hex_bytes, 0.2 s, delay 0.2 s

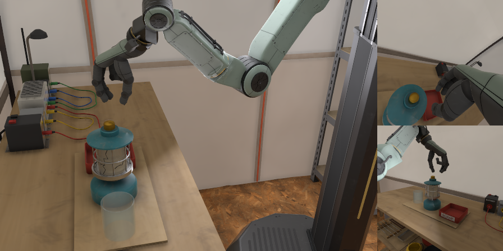R -183 414 954, 0 100 1, -89 0 45, 32, tips 20 31 148, 31 82 149, 8 83 149, -13 49 78. Base. Camera 698, 1 46 89, 100 -2 0

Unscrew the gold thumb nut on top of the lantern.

8C67B88187FC7E99BBA7F800800800800800800800800800800800800800800800
